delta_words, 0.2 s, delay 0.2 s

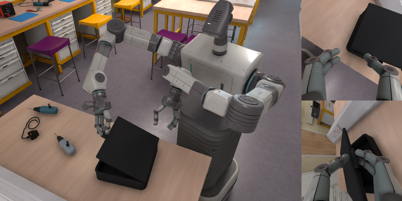R -186 720 685, 22 59 -78, -58 72 38, 14, tips 0 -14 143, 12 16 145, -12 17 145. L 65 765 779, -33 81 -48, -90 -43 -11, 58, tips 0 38 146, 12 -37 147, -12 -37 147. Camera 1709, 0 63 78, 100 -1 0

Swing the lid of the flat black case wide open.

R right 73 up 83 near 15 tipnear 2 ccw 11 tipleft 13 open 15t500490504i500506503m500506502 L down 1 near 1 open 1t500500500i500500500m500500500
